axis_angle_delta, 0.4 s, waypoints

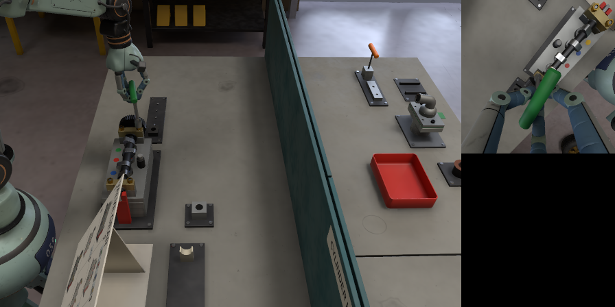R 307 259 254, 10 -11 -99, -99 -14 -8, 4, tips 0 -11 147, 10 6 147, -5 4 146. Base. Camera 497 -758 977, 6 73 -68, 100 -6 3

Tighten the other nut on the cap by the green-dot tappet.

position: 0.1 0.0 -0.6; rotation: 0.00 0.00 -1.00 24.4; gripper: 0.0; thumb: 0.1 1.4 -0.8; index: -1.2 -1.3 -0.9; middle: 0.4 -0.3 -0.2
base: 0.0 0.0 0.0
